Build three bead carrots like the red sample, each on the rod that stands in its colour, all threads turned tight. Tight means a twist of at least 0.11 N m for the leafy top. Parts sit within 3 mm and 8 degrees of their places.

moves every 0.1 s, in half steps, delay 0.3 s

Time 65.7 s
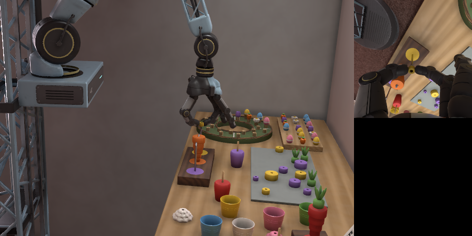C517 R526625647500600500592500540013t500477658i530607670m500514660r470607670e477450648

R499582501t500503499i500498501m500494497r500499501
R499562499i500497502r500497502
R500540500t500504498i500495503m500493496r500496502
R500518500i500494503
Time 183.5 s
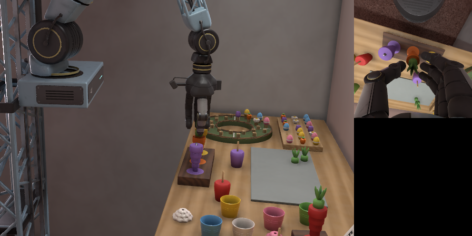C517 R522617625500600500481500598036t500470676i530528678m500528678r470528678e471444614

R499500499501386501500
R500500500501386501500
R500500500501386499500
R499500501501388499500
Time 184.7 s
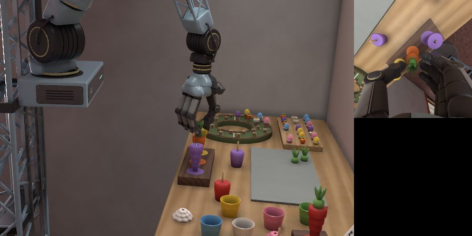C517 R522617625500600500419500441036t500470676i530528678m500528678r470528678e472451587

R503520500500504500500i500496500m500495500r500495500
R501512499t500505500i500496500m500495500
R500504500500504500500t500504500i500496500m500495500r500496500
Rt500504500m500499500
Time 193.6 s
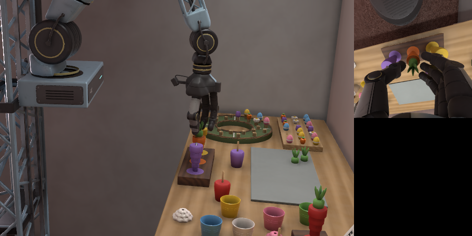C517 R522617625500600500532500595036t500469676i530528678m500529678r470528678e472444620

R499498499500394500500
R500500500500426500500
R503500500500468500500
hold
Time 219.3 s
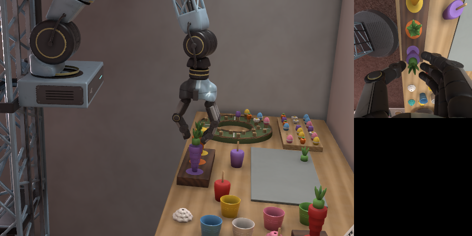C517 R519617603500600500600500493035t500470676i530528678m500529678r470528678e471444622

R500500500501386499500
R500500500501388499500
R499500499500388500500
R500500500500386500500
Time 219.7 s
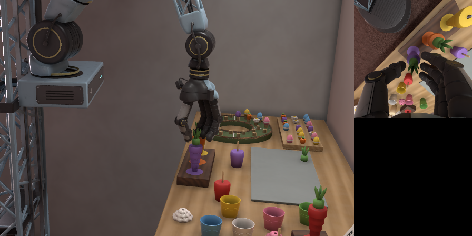C517 R519617603500600500580500560035t500470676i530528678m500529678r470528678e469443612

R501500501500386500500
R501500499500386500500
R499500499500386500500
R500500500501386499500
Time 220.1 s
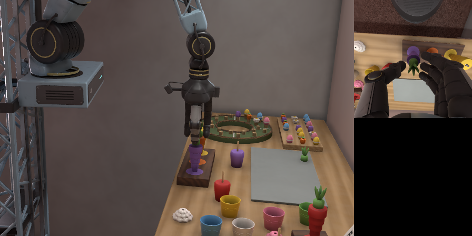C517 R519617603500600500502500600035t500470676i530528678m500529678r470528678e468444602

R500500500501388499500e491510451
R499500499500388500500
R500500500500386500500
R500500500500386500500
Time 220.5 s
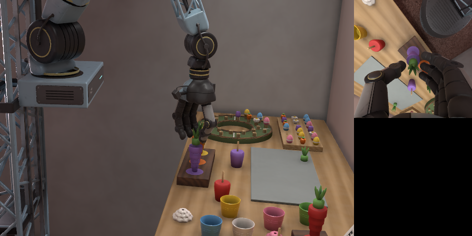C517 R519617603500600500429500571035t500470676i530528678m500529678r470528678e466445592

R501500499500390500500
R500500500500414500500
R500500500501456499500
R500500500
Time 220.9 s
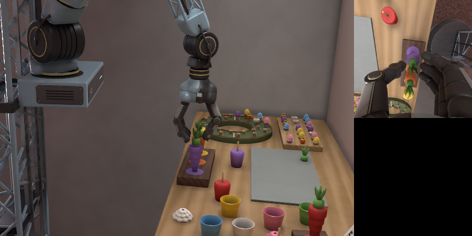C517 R519617603500600500400500498035t500470676i530528678m500529678r470528678e464448582

hold
hold
R500510500t500504500i500496500m500497500r500496500
R500522500t500505500i500495500m500494500r500495500e519514494
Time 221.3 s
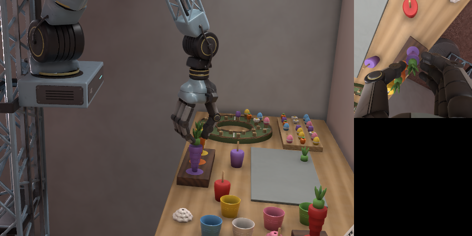C517 R519617603500600500409500460035t500470676i530528678m500529678r470528678e463450576

R500522500500504500500t500505500i500495500m500491500r500495500e519514494
R500514500t500505500i500495500m500496500r500495500
R499504501500504500500t500505500i500495500m500496500r500495500
Rt500502499i500499500m500501500r500499500
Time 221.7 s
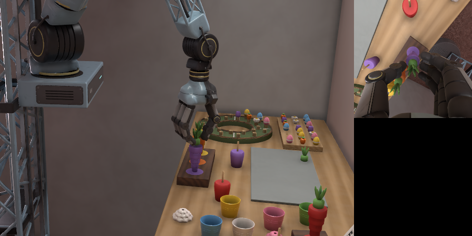C517 R519619603500600500408500460031t500472676i530525678m500526678r470525678e464451575

Rt500505498i500499499m500498499r500499499
Rt500509496i500498498m500495498r500497498
R500500500500508500500t500510496i500497498m500494498
R500500500500520500500t500510496i500496499m500493498r500496499
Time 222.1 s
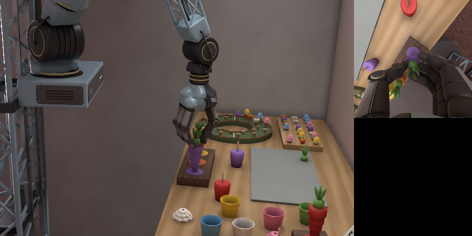C517 R519621603500600500407500462023t500476676i530520678m500522678r470520678e466452575

R499500499500554500500t500509497
R497500500499586501500
R497500500499608501500
R499500501500614500500m500492498
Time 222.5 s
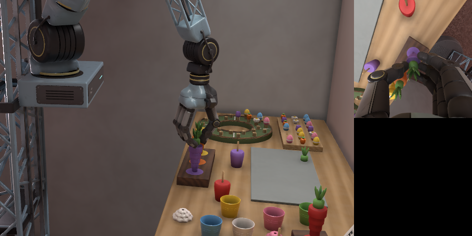C517 R519621603500600500405500468021t500478675i530518676m500522678r470518676e466452576

R499500501500614500500
R499498501500614500500
R500500503500614500500
R500500503500614500500
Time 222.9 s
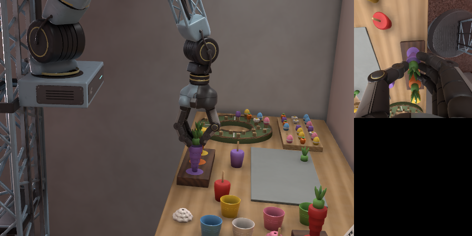C517 R519621603500600500407500536021t500478675i530516676m500522678r470516676e468449585

R501500501500612500500r500499500
R501500501499614501500
R501500501499614501500m500491498
R501500501500614500500
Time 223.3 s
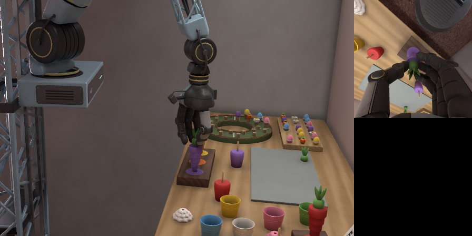C517 R519621603500600500452500588021t500478675i530516676m500522678r470516676e470447595

R501500501500614500500i500499500
R503500500500614500500
R504500502499614501500
R503500500499614501500e510502556
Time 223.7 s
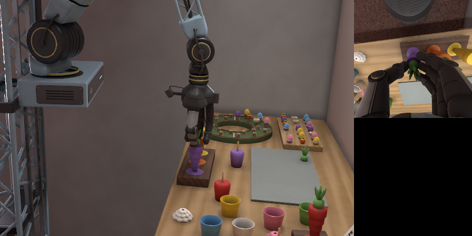C517 R519621603500600500539500592021t500478675i530516676m500523678r470515676e472446605

R503500500500614500500
R501500499500612500500
R501500499500612500500
R501502499499614501500
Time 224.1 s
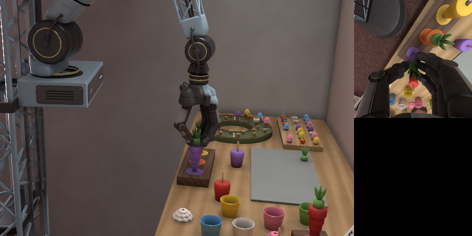C517 R519621603500600500594500535021t500479675i530515676m500523678r470515676e474446614

R501500499499614501500
R501500499499614501500
R500500497500614500500
R500500497500614500500e512512557
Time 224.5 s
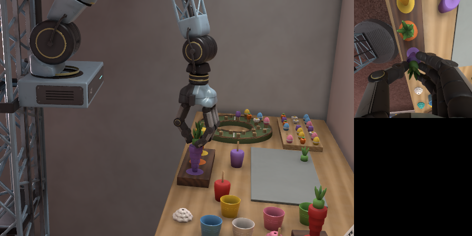C517 R519621603500600500590500457021t500478675i530515676m500523678r470515676e475446624

R499500499500614500500
R499500499499612501500
R497500500500610503500m500490497
R497502500501610501500
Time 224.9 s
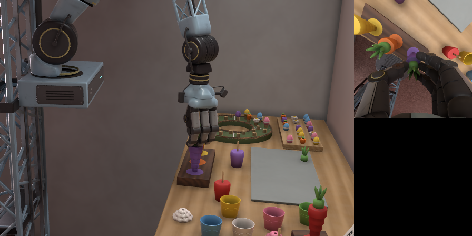C517 R519621603501600500531500405021t500478675i530515676m500522678r470515676e477448634

R497502500500608500500
R497500500500604500500
R497500500499602501500
R497502500500604500500
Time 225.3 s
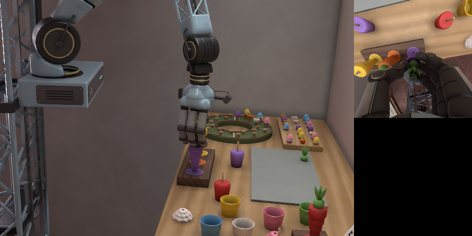C517 R520621603500600500454500411021t500478675i530515676m500523678r470515676e480452646

R499502501500602500500e510530561
R497500503500600500500
R498500504501598501500
R497502503501598501500
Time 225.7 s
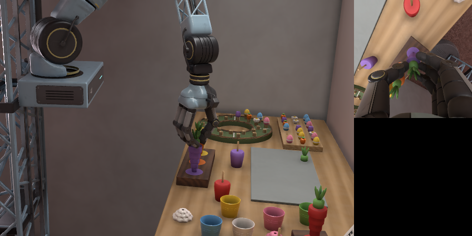C517 R519621603500600500406500465021t500479675i530515676m500523678r470515676e482456657

R500502500500596500500
R499500501499594501500
R499500501499594501500e509536551
R501502501500582500500
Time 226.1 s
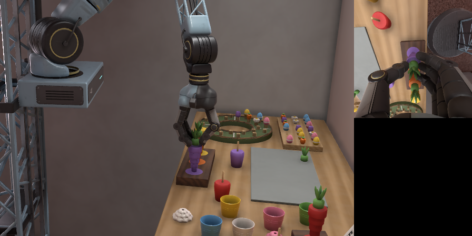C517 R519621603500600501406500534021t500479675i530515676m500523678r470515676e484463668

R501500501500546500500
R500500500500516500500
Rt500508498m500489496
hold
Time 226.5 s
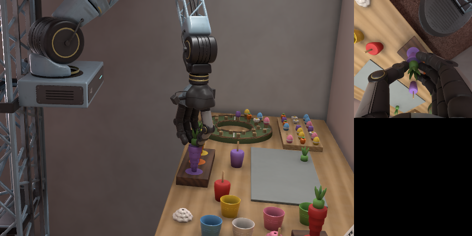C517 R519621603500600500445500584021t500479675i530515676m500523678r470515676e485469677

R501500501500498500500t500505499m500493498
R501500501500496500500t500501500m500499500
R501500501500488500500t500500499i500501500m500501500r500501500
R501496501500472500500t500499499
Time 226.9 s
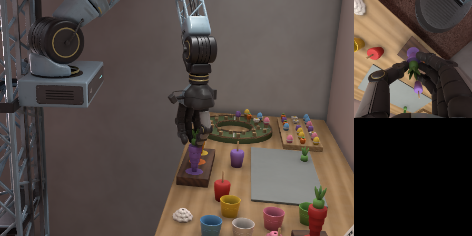C517 R519621603500600500452500587021t500479675i530515676m500523678r470515676e486470678

R499490501500452500500t500499499i500502500m500501500r500502500
R499484501500434500500t500499500i500502500m500501500r500502500e481468474
R497482500500418500500t500496500i500505500m500504500r500505500e479464465
R499488501500408500500t500493500i500509501m500505500r500509501e481462458
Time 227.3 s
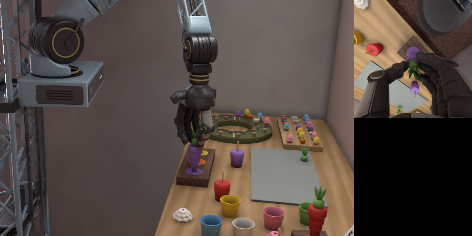C517 R519620603500600500440500580024t500477675i530516676m500524678r470516676e485469677

R500492500500404500500i500509501m500503499r500510501e485464451
R500496500500402500500t500496501i500507502m500501500e488466449
R500498500500402500500i500504501r500504501
R500500500501400499500r500502501
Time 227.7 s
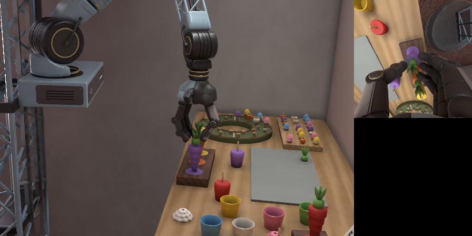C517 R519618604500600500406500534032t500472675i530522677m500528679r470522677e481461670

R500500500501398499500i500502500
R501500499500396500500
R500500500500394500500
R500498500500392500500
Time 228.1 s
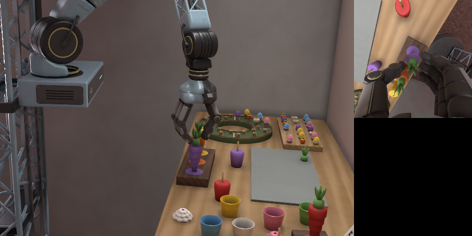C517 R519617604500600500404500473036t500470676i530527678m500529678r470528678e479455659

R499498499500392500500e490482450
R500498500500390500500
R500500503500388500500
R500500500500388500500
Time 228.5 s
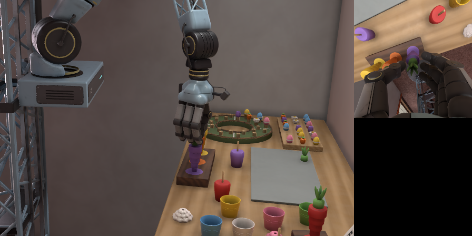C517 R519617604500600500448500415036t500470676i530529678m500528678r470528678e476450647

R499500499501386501500
R500500500501386501500
R500500500501386499500
R500500500501386499500
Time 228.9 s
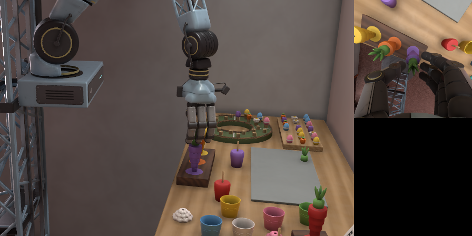C517 R519617603500600499533499406036t500470676i530529678m500528678r470528678e474446637

R500498500500386500500
R500500500500388500500
R500500500500388500500
R499500499501386501500
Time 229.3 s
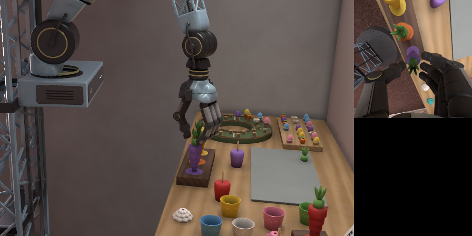C517 R519617604500600500587500451036t500470676i530529678m500528678r470528678e472444626

R499500499501386501500e492500459
R500500500500386500500
R500500500501386499500
R500500500501386499500
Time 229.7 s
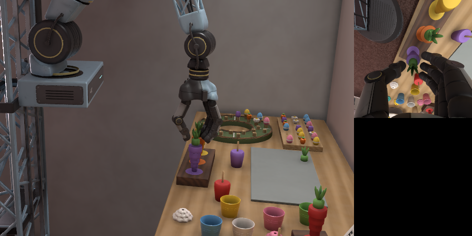C517 R519617604500600500592500538036t500470676i530529678m500528678r470528678e471444617

R500500497500388500500
R500500500500388500500
R500500500500386500500
R499500499500386500500
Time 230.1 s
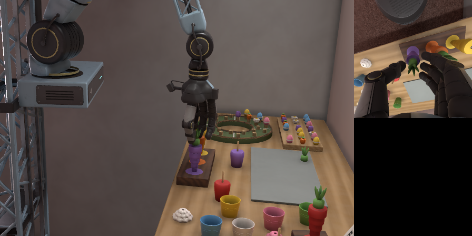C517 R519618603500600500536500593036t500470676i530529678m500528678r470528678e469444608

R499500499500386500500
R500500500500386500500
R501500499501386499500
R501500499501388499500e492510450
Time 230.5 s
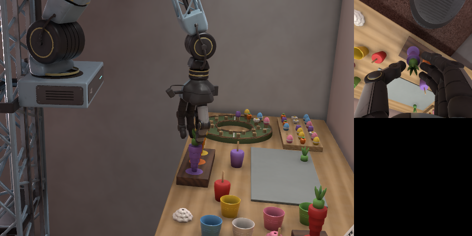C517 R519618603500600500467500594035t500470676i530529678m500528678r470528678e467445599

R500500500500388500500
R501500501500386500500
R500500500500388500500
R499500499500404500500
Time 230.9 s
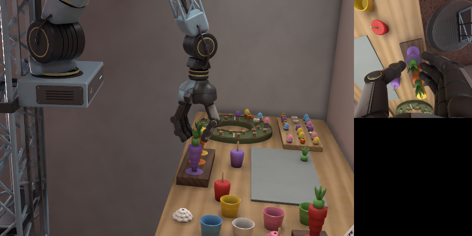C517 R519618603500600500409500541035t500470676i530529678m500528678r470528678e465447588

R500500500500444500500
R501502501500480500500
hold
hold
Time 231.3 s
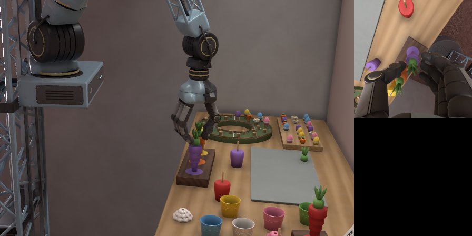C517 R519617603500600500408500461035t500470676i530529678m500528678r470528678e464450578

R500508500t500503500i500498500m500497500r500498500
R500518500t500505500i500495500m500494500r500495500e513514488
R501520501500504500500t500505500i500491500e514516482
R500512500500506500500t500505500i500495500m500494500r500495500e508514485
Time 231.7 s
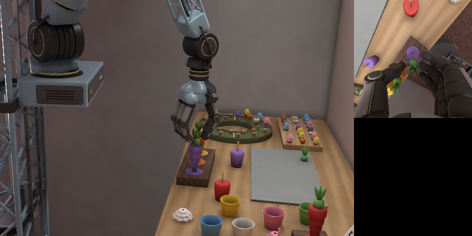C517 R519618603500600500409500458035t500470676i530529678m500528678r470528678e464450576

R500504500t500505500i500495500m500495500r500495500e502506493
Rt500501500i500501500m500498499r500499500e500502497
Rt500503499i500499500m500497499r500499500
Rt500507497i500497499m500495498r500498499
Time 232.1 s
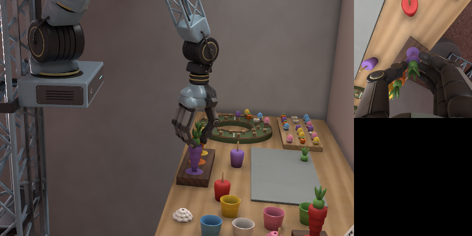C517 R519621603500600500408500460025t500474676i530522678m500523679r470523678e466453574

R500500500501508499500t500511496i500495498m500493498r500496498
R500500500501522499500t500510496e500500500
R500500500500554500500t500510497i500496499m500491497r500496499
R499500501500586500500t500509497
R499500501500606500500
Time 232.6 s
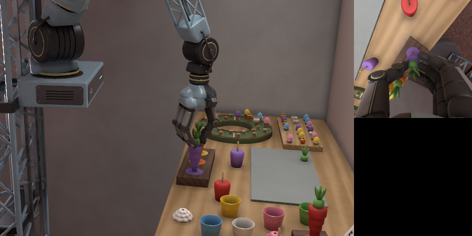C517 R519621603500600500407500462021t500478675i530519677m500523678r470520677e466453573

R499500501500614500500m500490497
R499500501501616501500t500509497i500499500
R499500501500614500500
R499500501500614500500
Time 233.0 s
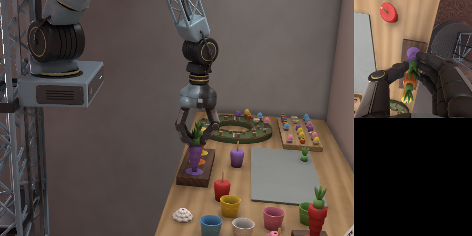C517 R519621603501600500401501514021t500479675i530515676m500523678r470516676e467451580

R500498503500614500500
R500500503501614501500
R500500503499614501500
R501500501499614501500
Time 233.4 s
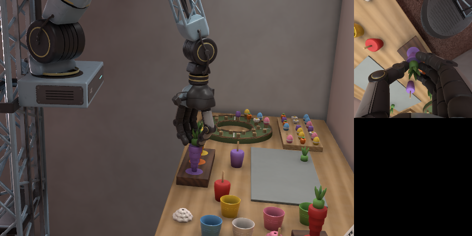C517 R519621603501600500442500582020t500479675i530514676m500523678r470516676e469448591

R503500503500614500500
R501500501500614500500m500489497r500499500
R501500501500614500500
R501500501500614500500
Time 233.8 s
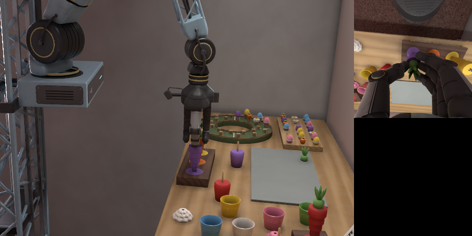C517 R519621603500600500519500598020t500479675i530514676m500523678r470516676e471446601

R501500501500614500500
R501500501500614500500
R503500500499614501500
R501500499500614503500
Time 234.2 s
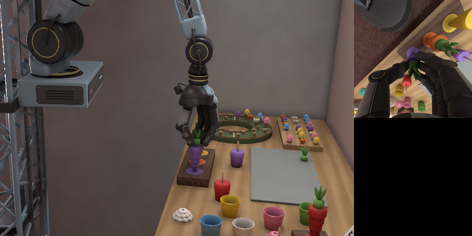C517 R519621603500600500584499554020t500479675i530514676m500523679r470515676e473446610

R501500499500614500500
R500500497500614500500
R500500497500614500500
R500500497499614501500
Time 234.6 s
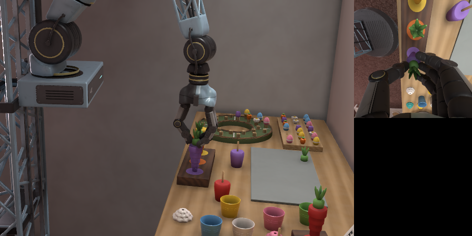C517 R519621604500600500597500476020t500479675i530514676m500523679r470515676e475446619

R499500499499614501500e510510561
R500500500500614500500
R497500500500614500500
R497500500500614500500
